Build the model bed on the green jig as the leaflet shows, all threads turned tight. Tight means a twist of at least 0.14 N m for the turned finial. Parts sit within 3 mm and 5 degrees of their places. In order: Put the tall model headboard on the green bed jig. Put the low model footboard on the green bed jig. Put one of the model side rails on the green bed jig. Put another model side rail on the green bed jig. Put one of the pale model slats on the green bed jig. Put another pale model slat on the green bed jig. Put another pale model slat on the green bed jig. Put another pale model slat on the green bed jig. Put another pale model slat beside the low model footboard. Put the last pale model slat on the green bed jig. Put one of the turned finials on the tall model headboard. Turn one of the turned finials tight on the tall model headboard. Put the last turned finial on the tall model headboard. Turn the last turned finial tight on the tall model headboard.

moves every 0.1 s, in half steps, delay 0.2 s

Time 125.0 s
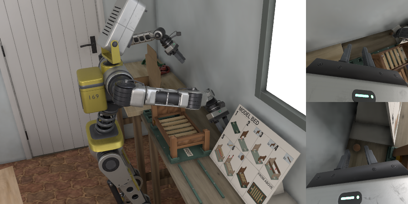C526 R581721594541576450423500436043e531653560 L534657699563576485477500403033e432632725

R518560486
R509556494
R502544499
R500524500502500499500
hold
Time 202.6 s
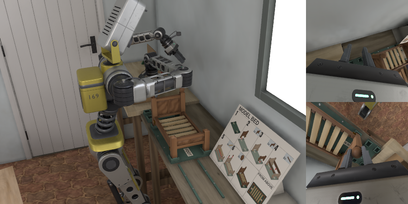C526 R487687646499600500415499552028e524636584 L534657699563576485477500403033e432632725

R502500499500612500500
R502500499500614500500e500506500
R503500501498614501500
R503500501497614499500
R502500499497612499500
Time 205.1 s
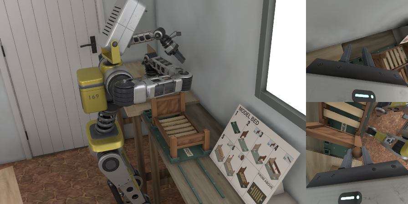C526 R487687646500600500432500426028e523641584 L534657699563576485477500403033e432632725

R500500500500500500509
hold
hold
R500500500500492500500
R500500500500454500500
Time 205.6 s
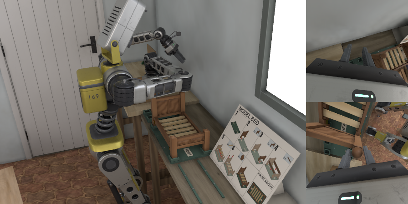C526 R487687646500600500432500426037e523641584 L534657699563576485477500403033e432632725

R500500500500412500500
R500500500500392500500
R500500500501388502500
R500500500503386501500
R500500500502386499500
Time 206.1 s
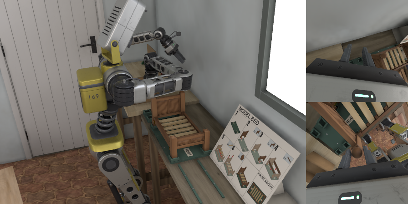C526 R487687646499600500490500400037e524640584 L534657699563576485477500403033e432632725

R500498500502388499500
R500498500500388500500
R500500500500388500500
R500502500502386499500
R500500500502386499500e500502500
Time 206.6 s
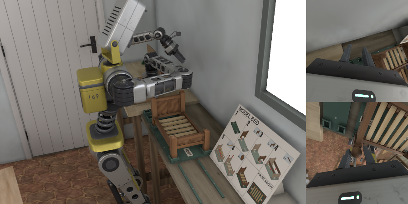C526 R487687646499600500581501442037e524638584 L534657699563576485477500403033e432632725

R500500500500388500500
R500500500500388500500
R500500500502388499500
R500500500502388499500
R500500500500386500500
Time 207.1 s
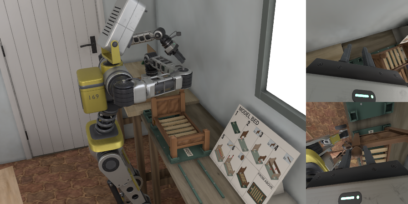C526 R487687646500600500591500541037e524637584 L534657699563576485477500403033e432632725

R500500500500386500500
R500500500500388500500
R500500500500388500500
R500500500500388500500
R500500500502388499500
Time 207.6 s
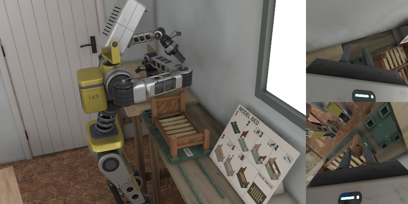C526 R487687646500600500510500600037e524636584 L534657699563576485477500403033e432632725

R500500500503386501500
R500500500500386500500
R500500500500388500497e500506500
R500500500500388500500
R500500500500394500500
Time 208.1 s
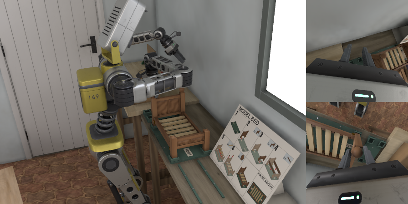C526 R487687646499600500419499558037e524635584 L534657699563576485477500403033e432632725

R500498500500434500500
R500500500500476500500
hold
R500500500500500500486
R500500500
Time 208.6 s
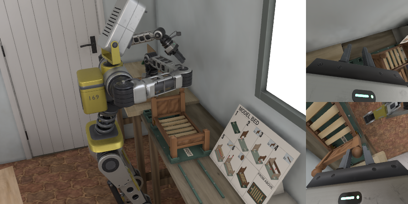C526 R487687646499600500400499501034e524636584 L534657699563576485477500403033e432633725

hold
hold
R500500500500508500500
R500500500500546500500
R500500500500588500500
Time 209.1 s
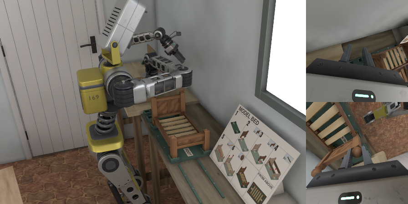C526 R487687646499600500400499501028e524636584 L534657699563576485477500403033e432633725

R500500500500608500500
R502500499500612500500
R502500499498614501500
R502500499498614501500e497508503
R502500499498612501500
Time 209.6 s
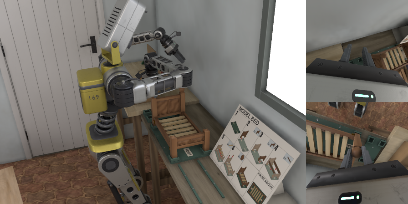C526 R487687646499600501435499576028e524636584 L534657699563576485477500403033e432633725

R500500500498612501500
R500502500498612501500
R502500499498612501500
R502500499498614501500
R502500499496614501500
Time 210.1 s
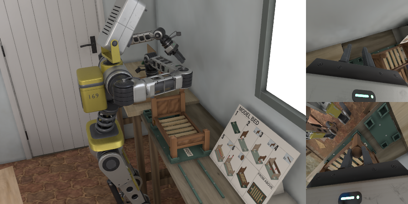C526 R487687646499600501532499595028e524637584 L534658699563576485477500403033e432631725

R500500500496612501500
R499502498496612501500
R499502498498612501500
R500500500499612503500
R500500500499612503500e501512497
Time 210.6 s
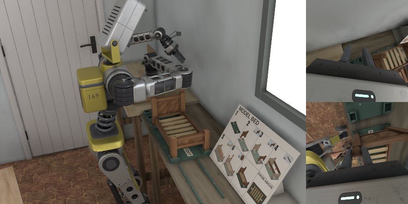C526 R487687646500600500596500529028e524637584 L534657699563576485477500403033e432631725

R500500500499614503500
R500500500498614501500
R500500500500612500500
R500500500500612500500
R500500500500614500500
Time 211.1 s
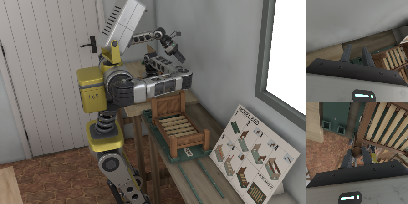C526 R487687646500600500566500425028e524638584 L534657699563576485477500403033e432632725

R500500500498614501500
R498500501498614501500e498514501
R500500500500616500500
R500500500500610500500
R500500500500570500500
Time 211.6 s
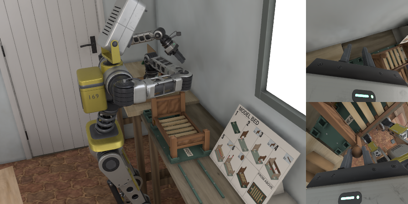C526 R487687646499600500470500405029e524640584 L534658699563576485477500403033e432632725

hold
R500500500500508500500
hold
hold
R500500500498502501514
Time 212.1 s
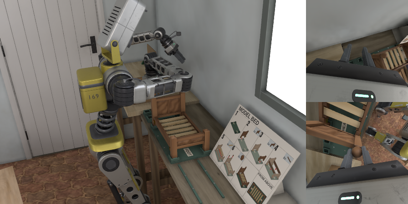C526 R487687646499600501434500425028e523641584 L534657699563576485477500403033e432632725

hold
R500500500
hold
R500496500
R500476500
R500458500e504464499
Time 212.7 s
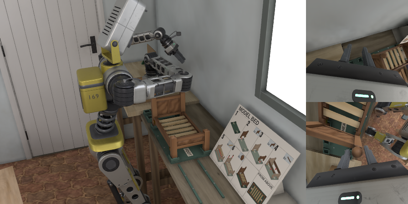C526 R487687646499600500434499425042e523641584 L534657699563576485477500403033e432632725

R500458500502496499500e504456499
R502468499500492500500e504468499
R504480494500488500500e505482491
R512488487500482500500
R526492468500474500500
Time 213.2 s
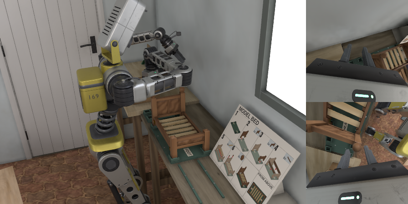C526 R487679646499600500436500423042e524634584 L534657699563576485477500403033e432632725

R542490449500468500500
R557490432500468500500
R564492423500470500500e536478408
R566494417500472500500e532480399
R568492417498476501500e524492400
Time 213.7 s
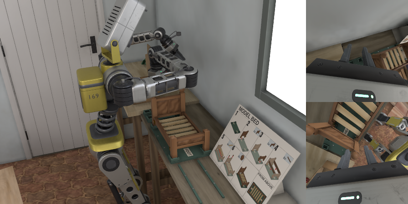C526 R496676635499600500456500410042e530632572 L534657699563576485477500403033e432632725

R568494417498478501500
R568498417500476500500
R568498417500474500500
R566498417499474498500
R566498417497470499500
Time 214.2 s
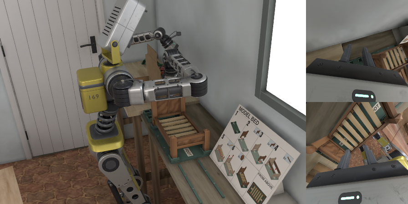C526 R514675613499600501478500402042e536631544 L534657699563576485477500403033e432632725

R565498416497466499500
R563498416500464500500
R561496417500464500500
R563496416500464500500
R563496416500464500500
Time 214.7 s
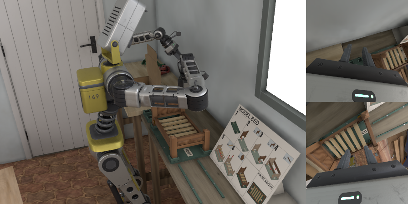C526 R531674590499600500507500400042e532633519 L534658699563576485477500403033e432632725

R563494414499466498500
R563494414499466498500
R563494416500468500500
R559494422500470500500
R546494438497476499500
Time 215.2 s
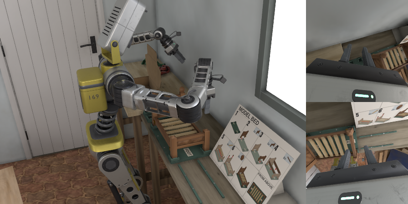C526 R548673567499600500538500408042e523634501 L534657699563576485477500403033e432632725

R532496457497482499500
R518498480
R506500493
R500500500500500500500
hold
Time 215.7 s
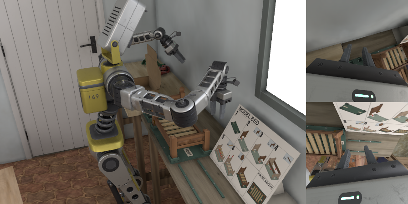C526 R559671552499600499555500417042e518634496 L534657699563576485477500403033e432632725

hold
hold
hold
hold
hold
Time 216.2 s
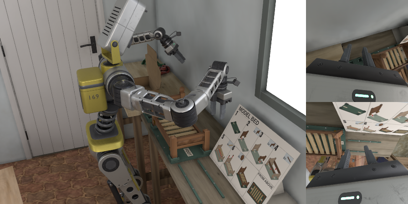C526 R559671552499600499555500417042e518634496 L534657699563576485477500403033e432632725

hold
hold
hold
hold
hold
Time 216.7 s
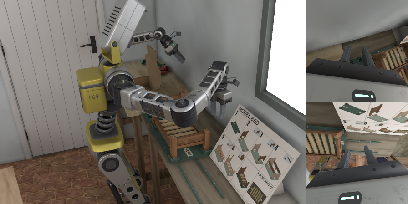C526 R559671552499600499555500417042e518634496 L534657699563576485477500403033e432632725

done
